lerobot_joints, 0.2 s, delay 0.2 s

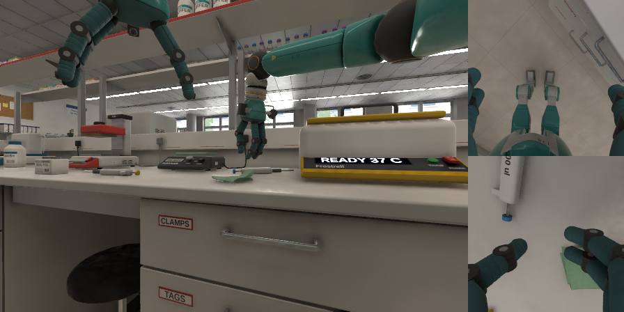R joints 125 71 -85 68 -81 81 19, 677 -327 77, 28 3 -96, -96 -9 -28, 38, tips 0 -28 145, 12 27 147, -12 27 147. L joints 142 36 -75 76 -66 103 -16, 482 -37 167, 0 0 -100, 0 -100 0, 126, tips 0 75 145, 12 -74 147, -12 -74 147. Torso joints 369. Camera 174 -40 64, 90 -44 0, -44 -90 0
{"right_j1.pos": 125.2, "right_j2.pos": 71.4, "right_j3.pos": -85.5, "right_j4.pos": 68.4, "right_j5.pos": -80.7, "right_j6.pos": 81.0, "right_j7.pos": 19.2, "right_grip.pos": 30, "right_thumb_x.pos": 0.0, "right_thumb_y.pos": -28.3, "right_thumb_z.pos": 145.4, "right_index_x.pos": 11.5, "right_index_y.pos": 26.6, "right_index_z.pos": 146.7, "right_middle_x.pos": -11.5, "right_middle_y.pos": 26.7, "right_middle_z.pos": 146.6, "left_j1.pos": 141.9, "left_j2.pos": 36.3, "left_j3.pos": -74.8, "left_j4.pos": 75.8, "left_j5.pos": -65.8, "left_j6.pos": 102.6, "left_j7.pos": -15.7, "left_grip.pos": 100, "left_thumb_x.pos": 0.0, "left_thumb_y.pos": 75.1, "left_thumb_z.pos": 145.5, "left_index_x.pos": 11.5, "left_index_y.pos": -74.1, "left_index_z.pos": 146.5, "left_middle_x.pos": -11.5, "left_middle_y.pos": -74.1, "left_middle_z.pos": 146.5, "t1.pos": 369.3}

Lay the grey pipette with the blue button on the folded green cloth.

{"right_j1.pos": 124.4, "right_j2.pos": 63.8, "right_j3.pos": -86.4, "right_j4.pos": 45.1, "right_j5.pos": -82.2, "right_j6.pos": 82.6, "right_j7.pos": 17.1, "right_grip.pos": 30, "right_thumb_x.pos": 0.0, "right_thumb_y.pos": -28.7, "right_thumb_z.pos": 145.3, "right_index_x.pos": 11.5, "right_index_y.pos": 27.4, "right_index_z.pos": 146.6, "right_middle_x.pos": -11.5, "right_middle_y.pos": 26.4, "right_middle_z.pos": 146.4, "left_j1.pos": 141.9, "left_j2.pos": 36.3, "left_j3.pos": -74.8, "left_j4.pos": 75.8, "left_j5.pos": -65.8, "left_j6.pos": 102.6, "left_j7.pos": -15.7, "left_grip.pos": 100, "left_thumb_x.pos": 0.0, "left_thumb_y.pos": 75.1, "left_thumb_z.pos": 145.5, "left_index_x.pos": 11.5, "left_index_y.pos": -74.1, "left_index_z.pos": 146.5, "left_middle_x.pos": -11.5, "left_middle_y.pos": -74.1, "left_middle_z.pos": 146.5, "t1.pos": 369.2}
